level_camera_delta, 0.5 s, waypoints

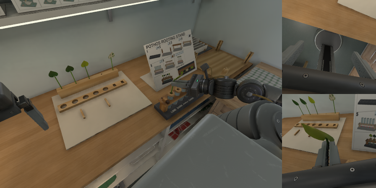R 161 429 485, -81 32 50, 53 0 85, 4. L -270 268 123, 0 100 0, 77 0 64, 110. Base. Head -40 46. Camera 1511, 0 72 69, 100 0 0

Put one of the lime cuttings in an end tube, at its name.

R502550497500500500496 L500500500
